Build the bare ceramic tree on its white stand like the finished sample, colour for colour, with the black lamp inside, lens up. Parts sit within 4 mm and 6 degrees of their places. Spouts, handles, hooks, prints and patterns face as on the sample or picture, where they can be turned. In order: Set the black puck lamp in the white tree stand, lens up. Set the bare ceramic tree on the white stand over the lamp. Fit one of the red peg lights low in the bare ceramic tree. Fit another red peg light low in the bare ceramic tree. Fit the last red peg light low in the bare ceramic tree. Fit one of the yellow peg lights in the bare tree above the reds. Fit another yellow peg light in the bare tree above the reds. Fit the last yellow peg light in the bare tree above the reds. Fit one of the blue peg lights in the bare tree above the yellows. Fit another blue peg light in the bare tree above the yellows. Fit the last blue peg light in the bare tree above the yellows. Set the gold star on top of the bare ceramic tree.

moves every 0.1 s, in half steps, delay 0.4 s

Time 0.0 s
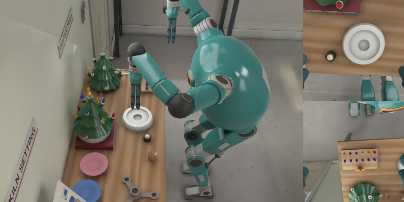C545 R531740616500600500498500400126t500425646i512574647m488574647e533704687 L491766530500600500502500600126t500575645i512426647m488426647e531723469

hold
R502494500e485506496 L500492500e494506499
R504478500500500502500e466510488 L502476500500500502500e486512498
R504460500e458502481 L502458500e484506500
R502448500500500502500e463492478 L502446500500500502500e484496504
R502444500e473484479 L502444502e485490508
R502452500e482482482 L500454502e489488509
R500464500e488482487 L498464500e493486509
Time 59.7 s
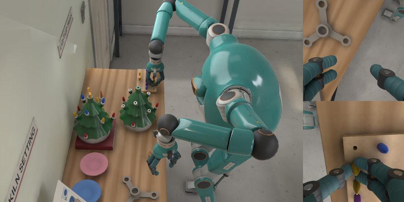C545 R513810598501600500400501501003t500489646i512509647m488509647e534728666 L518770436500600500592500540048t500533646i512468647m488468647e590708414

R500484500
R500472500498500500500m500496499
R500462500496502500500
R495454491494502501500
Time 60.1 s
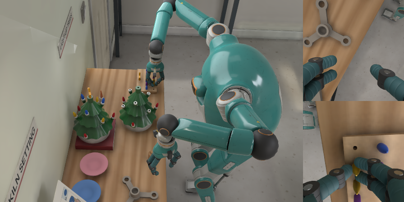C545 R513810598501600500400501501001t500491646i512509647m488509647e534729666 L518770436500600500592500540048t500533646i512468647m488468647e590708414

R489452475494502501500
R479448454492504501500e484472480
R473446439490506501500
R468442431488506503500
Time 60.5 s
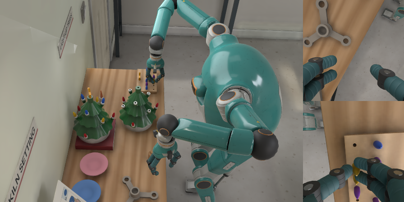C545 R513803598500600498400500502001t500491646i512509646m488509647e536726667 L518770436500600500592500540048t500533646i512468647m488468647e590708414

R467442427486504504500
R468442429486506502500
R468442429488506501500
R468444431488504501500
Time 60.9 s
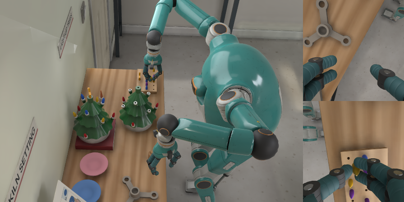C545 R508792587499600492400499505001t500491646i512509646m488509647e533721663 L518770436500600500592500540048t500533646i512468647m488468647e590708414

R470448435488504501500
R476460446490504501500
R483476462492504501500
R489496477494502503500e495494489
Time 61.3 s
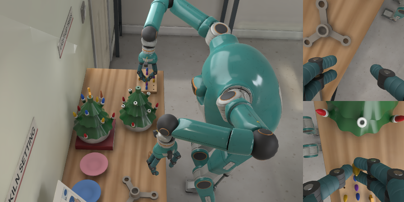C545 R501779572497598483400498509001t500491646i512509646m488509647e526717654 L518770436500600500592500540048t500533646i512468647m488468647e590708414

R494512487494502503500
R499516494
hold
R500502500
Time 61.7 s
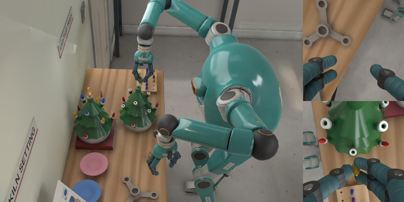C545 R497772561496597476401499512001t500491646i512509646m488509647e522716647 L518770436500600500592500540048t500533646i512468647m488468647e590708414

hold
hold
R502506498
R507516495
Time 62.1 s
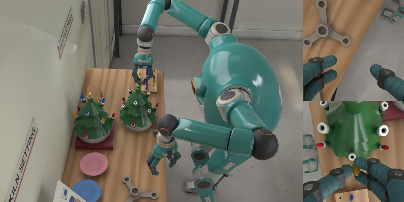C545 R496774560495596474401498513001t500491646i512509646m488509647e521716646 L518769436500600500592500540048t500533646i512468647m488468647e590708414

R509528493
R505534491
R501532492
R499526494
R500518496
R500514496
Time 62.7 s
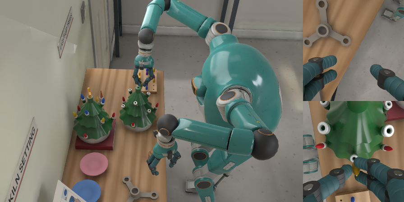C545 R497776559495596474401498513001t500491646i512509646m488509647e521717646 L518770436500600500592500540048t500533646i512468647m488468647e590708414

R500510496
R500506498
R500502500
hold
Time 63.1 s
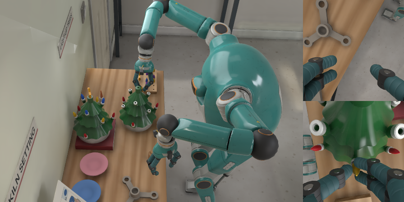C545 R497783558495597474401498513001t500491646i512509646m488509647e519720645 L518770436500600500592500540048t500533646i512468647m488468647e590708414

hold
Ri500499500
Rt500502499i500500499m500498499
Rt500497499i500504500m500503499
Rt500493499i500507500m500507499
Rt500492500i500508501m500508500
Rt500493500i500507500m500507500
Ri500503500
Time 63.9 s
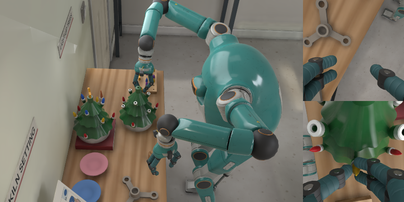C545 R497784557495596474401498513001t500491646i512509646m488509647e519721644 L518770436500600500592500540048t500533646i512468647m488468647e590708414

Rt500499500
hold
R500496502
R500490502
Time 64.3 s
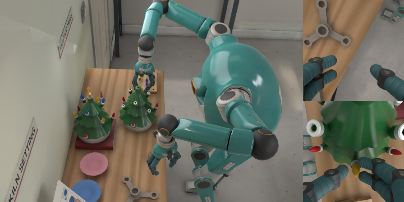C545 R497784557495597474401498513015t500483646i512516647m488516647e519721644 L518770436500600500592500540048t500533646i512468647m488468647e590708414

R501474506502498500500
R501458510
R504458518502500500500
R507470525504498500500t500501500m500499500
